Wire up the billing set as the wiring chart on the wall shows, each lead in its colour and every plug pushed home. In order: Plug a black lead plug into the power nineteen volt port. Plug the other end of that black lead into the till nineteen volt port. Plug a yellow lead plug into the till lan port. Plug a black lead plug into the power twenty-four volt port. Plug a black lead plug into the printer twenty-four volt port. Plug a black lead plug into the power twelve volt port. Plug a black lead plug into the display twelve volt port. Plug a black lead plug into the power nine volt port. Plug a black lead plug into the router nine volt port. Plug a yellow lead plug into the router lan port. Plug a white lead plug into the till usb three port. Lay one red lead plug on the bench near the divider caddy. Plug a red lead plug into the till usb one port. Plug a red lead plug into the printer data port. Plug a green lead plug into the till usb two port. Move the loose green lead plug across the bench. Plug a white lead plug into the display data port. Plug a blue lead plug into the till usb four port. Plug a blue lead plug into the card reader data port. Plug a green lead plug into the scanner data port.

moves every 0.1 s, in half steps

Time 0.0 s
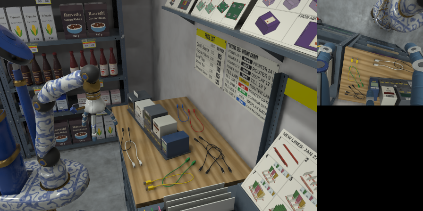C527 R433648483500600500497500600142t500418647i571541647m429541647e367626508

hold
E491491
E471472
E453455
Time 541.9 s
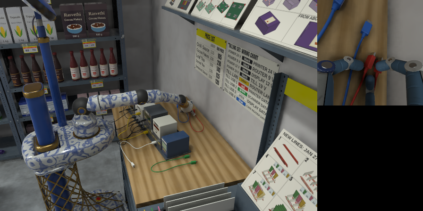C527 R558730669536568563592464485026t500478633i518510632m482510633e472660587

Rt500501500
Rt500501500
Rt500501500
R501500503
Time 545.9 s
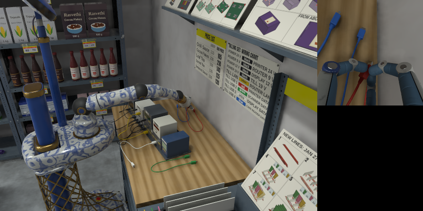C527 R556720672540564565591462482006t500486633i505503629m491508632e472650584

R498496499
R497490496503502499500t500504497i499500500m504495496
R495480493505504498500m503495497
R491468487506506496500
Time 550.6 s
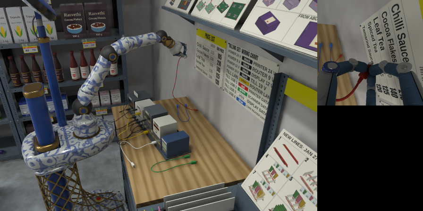C527 R543617655562559552578460452006t500486633i506503630m491508632e434594584

hold
hold
hold
hold
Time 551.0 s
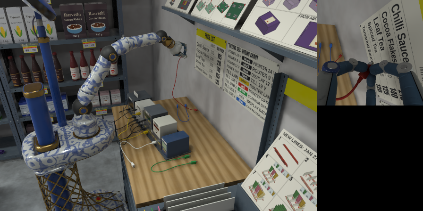C527 R543617655562559552578460452007t500486633i507504631m490508633e434594584

hold
hold
R488494497500502500500
R477488493
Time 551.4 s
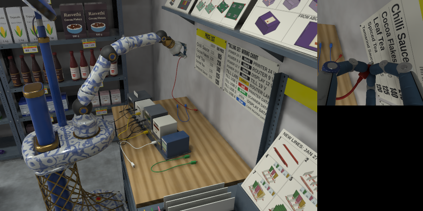C527 R542617655562559551578460452007t500486633i507504631m490508633e432593584

R466480488501502498500
R459478485501504498500
R447472481501506498500
R437464479503506499500
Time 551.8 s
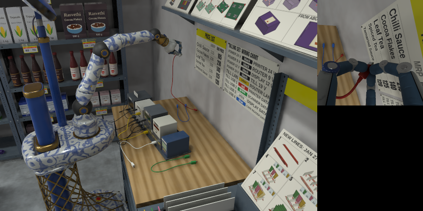C527 R533612652565557550576459449007t500486633i507504631m490508633e422587580

R429456477503506499500
R427448476501506498500t500503498i499499499m503497498
R428436479501506498500m504497497
R436426480501506498500t500504498
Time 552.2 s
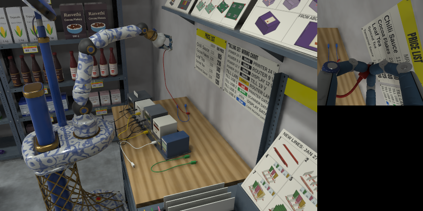C527 R519602647568555549573458445007t500486633i507504631m490508633e406581574

R447416486502504496500t500504497i498499498m505496496
R457410493504504495500i498499499
R470406499505502494500
R481402502506500492500i500500501m504496497
